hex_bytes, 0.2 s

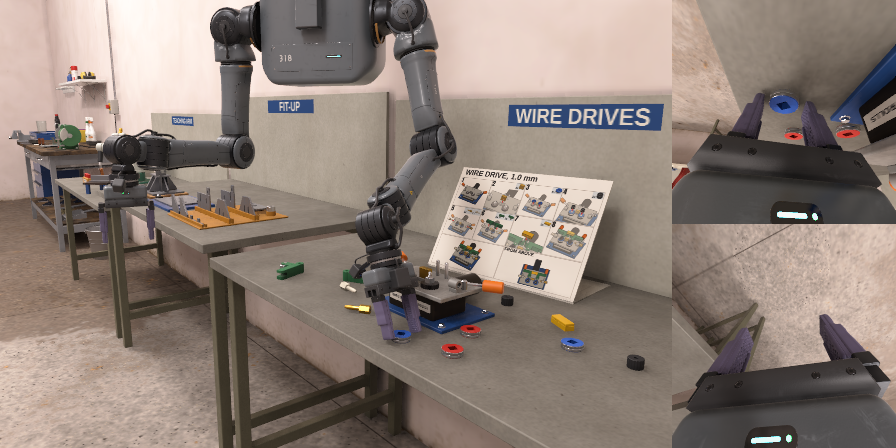R -507 305 1304, 0 100 -4, -92 -2 -40, 94. L 122 422 992, 21 92 -34, 85 0 52, 54. Base. Camera 442, 0 21 98, 100 1 0

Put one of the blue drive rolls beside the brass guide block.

8008008008008008000008047FB806800800800DB0800800800
